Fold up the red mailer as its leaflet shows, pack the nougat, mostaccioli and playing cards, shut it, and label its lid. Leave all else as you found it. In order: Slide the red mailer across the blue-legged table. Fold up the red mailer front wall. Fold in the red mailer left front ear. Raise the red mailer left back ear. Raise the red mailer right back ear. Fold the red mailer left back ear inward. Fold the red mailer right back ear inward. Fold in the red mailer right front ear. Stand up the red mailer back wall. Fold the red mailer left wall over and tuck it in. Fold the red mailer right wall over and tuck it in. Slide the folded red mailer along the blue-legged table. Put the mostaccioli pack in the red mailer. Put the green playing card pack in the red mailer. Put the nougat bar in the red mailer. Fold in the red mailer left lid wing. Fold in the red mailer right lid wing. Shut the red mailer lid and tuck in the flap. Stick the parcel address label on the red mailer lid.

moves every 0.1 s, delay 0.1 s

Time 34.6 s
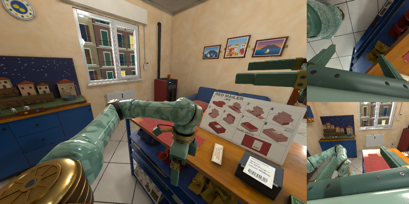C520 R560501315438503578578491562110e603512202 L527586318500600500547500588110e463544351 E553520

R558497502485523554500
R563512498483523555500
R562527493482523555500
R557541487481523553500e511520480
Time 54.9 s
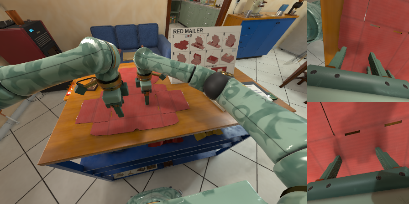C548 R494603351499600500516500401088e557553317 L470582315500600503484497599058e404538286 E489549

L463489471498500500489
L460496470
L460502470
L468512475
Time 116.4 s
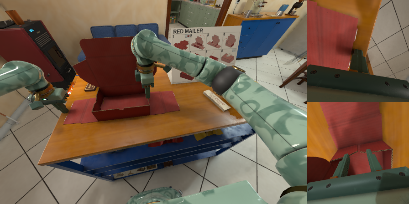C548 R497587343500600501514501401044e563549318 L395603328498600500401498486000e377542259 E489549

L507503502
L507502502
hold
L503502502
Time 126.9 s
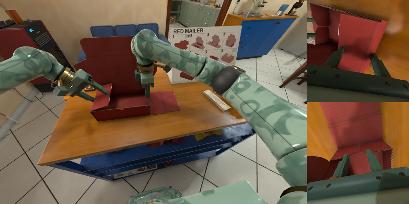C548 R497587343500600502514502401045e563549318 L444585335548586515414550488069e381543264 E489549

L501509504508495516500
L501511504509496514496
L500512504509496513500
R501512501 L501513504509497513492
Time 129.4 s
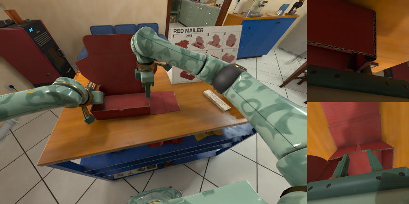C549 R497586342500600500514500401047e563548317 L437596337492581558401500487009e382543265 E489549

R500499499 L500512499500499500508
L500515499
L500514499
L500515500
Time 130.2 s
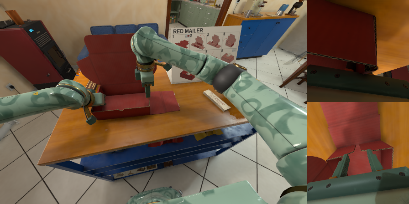C548 R497585342500600500514500401046e563548318 L437599337492583556401500486010e382544266 E489549

L500515501
hold
hold
hold
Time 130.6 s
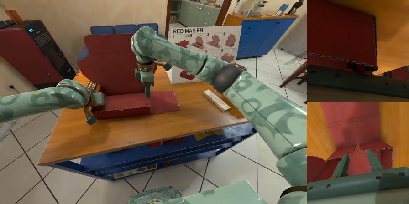C548 R497585342500600500514500401046e563547318 L437599337492583556401500486010e382544266 E489549

R500500502
hold
R500500501
hold
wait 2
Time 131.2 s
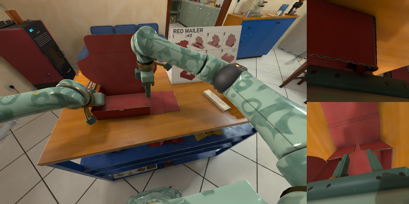C548 R497585342500600500514500401046e563547318 L437599337492583555401500486010e382544266 E489549

hold
hold
R501479502500502500488 L499511501503500500490
R504461502500505500483 L499509501
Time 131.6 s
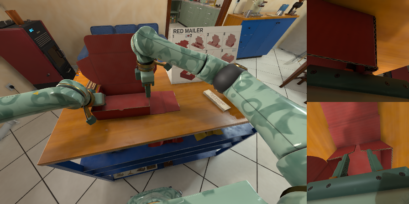C548 R497585342500600500514500401046e563547318 L437599337492583555401500486010e382544266 E489549

R509468502500510500500 L499508501
R514486502499516500495
R522497504499524500500
R528501505500531499495e527494497
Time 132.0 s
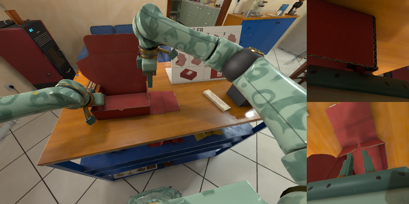C549 R501573343500600500498500400024e567536318 L437599337493583555401500487009e382544265 E489549

R531501505500533499500
R531501505500533500494
R531501505500534500500
R531501505500534500496
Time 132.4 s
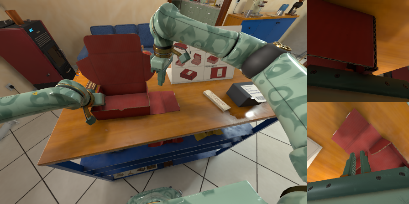C549 R515573345501600501450501413013e579533317 L437599337493583555401500487009e382544265 E489549

R531502505500534500500
R531502505500533500500
R528501505500531499500e520497492
R525504504499528499492e518499492
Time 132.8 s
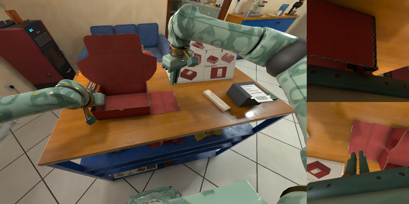C549 R529574346501600501413502450008e591529313 L437599337493583555401500487009e382544265 E489549

R523516504499523500500
R520530503500518500500
R513545503500511500500
R508553502
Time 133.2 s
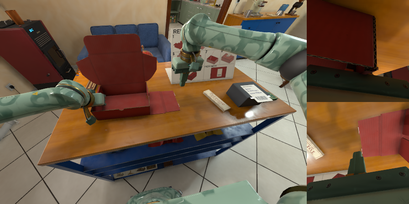C549 R539581348502600500401502485000e599531309 L437599337493583555401500487009e382544265 E489549

R505546501
R503532501501500500500
R501517501
R499506500
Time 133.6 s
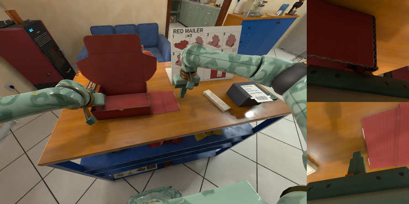C549 R542600348502600500401502489000e601542308 L437599337493583555401500487009e382544265 E489549

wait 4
R500500500
hold
hold
R498501500
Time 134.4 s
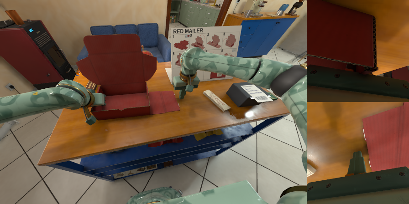C549 R542602348502600501401502488000e601543308 L437599337493583555401500487009e382544265 E489549

R494504500499499500500
R491507501
R493507501
R496505500
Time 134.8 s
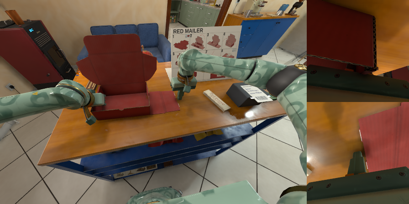C549 R540604348502600500401502487000e599544309 L437599337493583555401500487009e382544265 E489549

R496504500
R494503500
R493502499
R492502499
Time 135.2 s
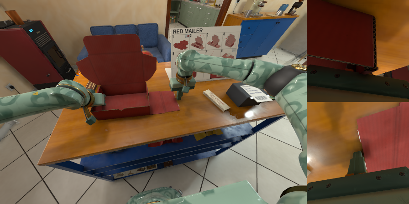C548 R539604348502600500401502487000e598544310 L437599337492583555401500487009e382544266 E489549

R494501500
R496501500
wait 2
R495501500
R495500500
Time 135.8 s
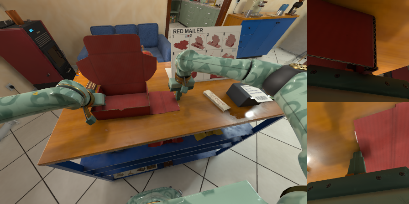C548 R538604348502600500401502487000e597544310 L437599337493583555401500487009e382544266 E489549

R495498500
R495496500
R495494499500499503500
R495493499500499505500
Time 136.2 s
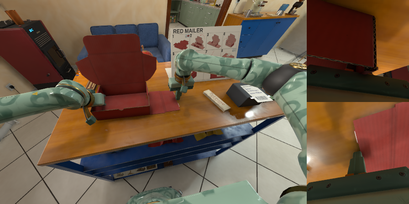C549 R537603348503600500401503488000e597543310 L437599337492583555401500486009e382544265 E489549

R495492499499500509500
R495492499498500512500
R496492499498500514500
R495491499498500516500
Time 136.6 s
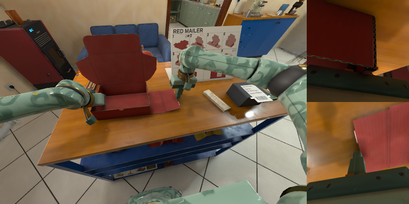C549 R537600348492600499401492487000e601544308 L437599337492583555401500486009e382544265 E489549

R494489499497500517500
R494487499497500516500
R492484499498500516500
R490481499498500516500
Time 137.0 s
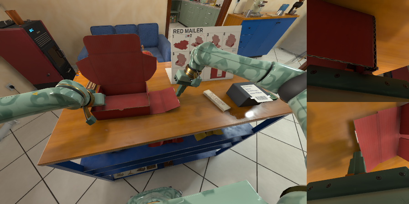C549 R536595348469595496406469488000e608546304 L437599337492583555401500487009e382544265 E489549

R489481498498500515500
R487481498498500512500
R486482498498500509500
R485484499499500506500
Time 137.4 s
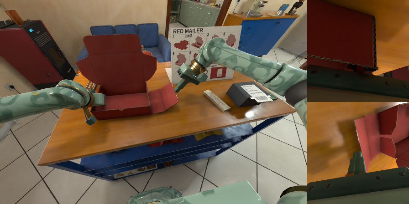C549 R532587347450586493415449489000e611547301 L437599337493583555401500487009e382544265 E489549

R490491499
hold
R498500500500499501500
R498500500
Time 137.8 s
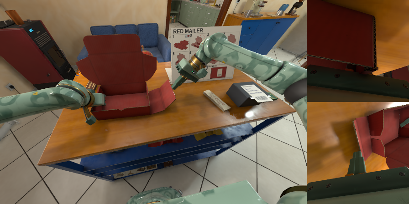C549 R528583347445583493417445490000e610546302 L437599337493583555401500487009e382544265 E489549

hold
R497501500
R492507499500500502500
R487514498499500504500
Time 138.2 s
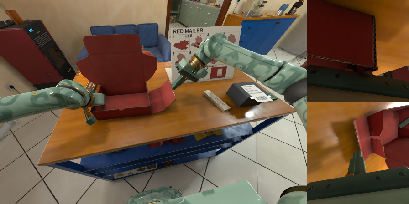C549 R528583347445583493418444489000e610547302 L437599337493583555401500487009e382544265 E489549

R484522498
R485527499
R490530499
R494526500
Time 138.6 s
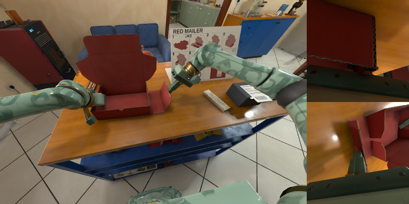C548 R522591346442581492420441490000e608552303 L437599337493583555401500487009e382544266 E489549

R496520499
R496515499
R495504500
R494492500
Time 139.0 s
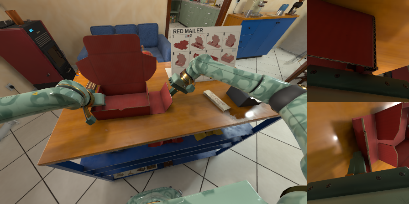C549 R521600346442581492420441490000e607556302 L437599337492583555401500487009e382544265 E489549

R492485499
R490483498
R487482498
R486481498500500500528
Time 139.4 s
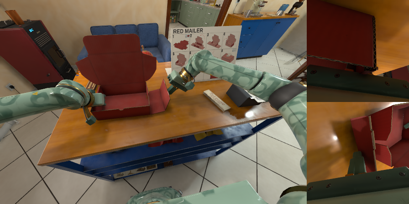C549 R519594346442581492420442490000e606553304 L437599337492583555401500487009e382544265 E489549

R488485498500500498500
R490491499501500497540
R491495499501500497533
R492498499500500497519
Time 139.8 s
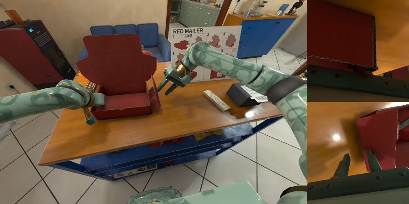C549 R514588345444583493418444490052e603550307 L437599337492583555401500487009e382544265 E489549

R489498499
R486495499
R489489499
R492484499
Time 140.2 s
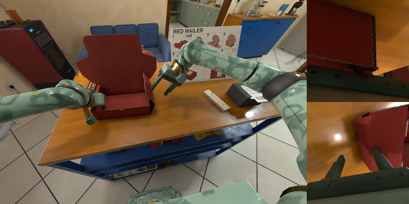C549 R510586344446584493417446490071e599549309 L437599337493583555401500487009e382544265 E489549

R488485499500500502500
R481490498499500504503
R474499497499500508500
R471508497499500509497
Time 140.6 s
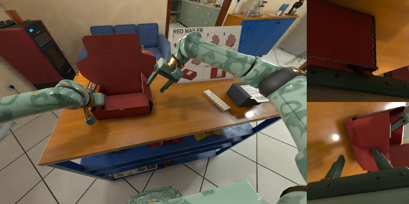C549 R504580343444582492418443490074e595546311 L437599337493583555401500487009e382544265 E489549

R473511497
R478511497501500497500
R486510499505502491500
R493509501509504488497
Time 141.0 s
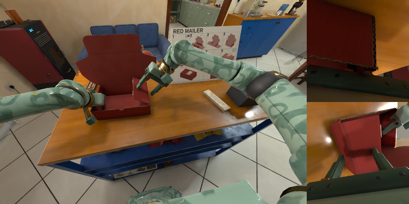C549 R493584342439579492421439490071e589550313 L437599337492583555401500487009e382544265 E489549

R497508502510505487500
R498508502511505486497
R499509502512505487500
R499510503513504489497
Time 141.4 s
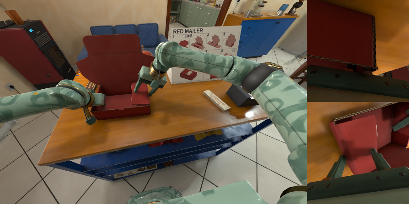C548 R491587343456590509410457488065e583544316 L437599337492583555401500486009e382544266 E489549

R500510503513504489500
R500510503512504489492
R502510503510502490500
R501511502505500491490
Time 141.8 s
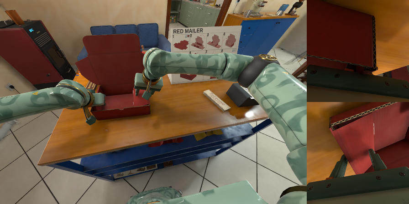C548 R491591344474592529404476488055e577540317 L437599337492583555401500486009e382544266 E489549

R502511503503500491492
R501511503504501492490
R505511504508501493486
R506510504513501495490
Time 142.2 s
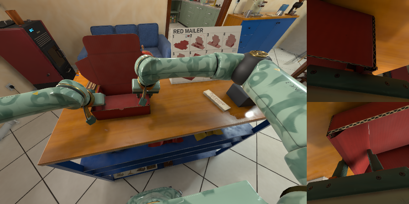C548 R493595345487592537401491487039e572538318 L437599337492583555401500485009e382544266 E489549

R506508504516500497490
R506504504515500498471
R507503504509500498500
R507503504502501498500
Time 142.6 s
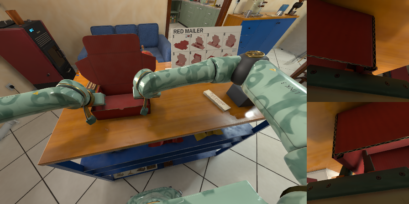C548 R495596346491582557401498486022e571539318 L437599337492583555401500486009e382544266 E489549

R507503503
R505503503
R502502503
R501501503
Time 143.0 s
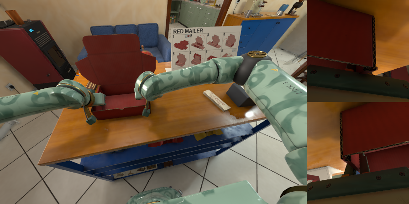C548 R497596346491580559401499486009e572539318 L437599337492583555401500486009e382544266 E489549

R501500503
hold
hold
R501504502499501500508
R501508502
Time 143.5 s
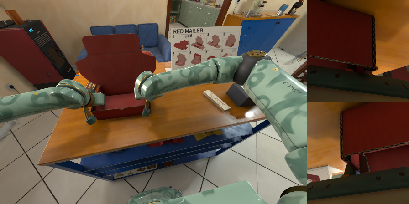C548 R497596346492580559401500486009e572539318 L437599337492583555401500485009e382544266 E489549

R501511502499501499508
R501514502
R501515502499502500508
R501513502499501500500
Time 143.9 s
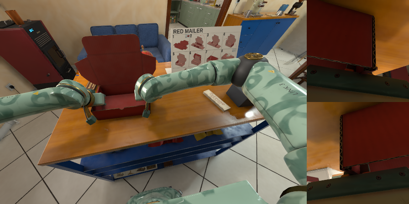C548 R497599346492581558401500486010e572540318 L437599337492583555401500485009e382544266 E489549

R501514502
R501515502
R501515503
R501515503
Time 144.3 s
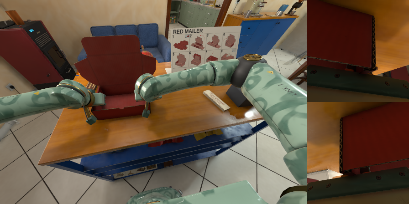C548 R496600346492582556401500487010e571541318 L437599338492583555401500486009e382544266 E489549

hold
hold
hold
hold
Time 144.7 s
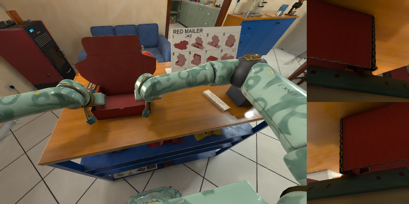C548 R496600346492583556401500487010e571541318 L437599338492583555401500486009e382544266 E489549

R502507503503501500490 L500505502
R503501503 L500502503
R505500504 L503502504
R510500505 L508502504
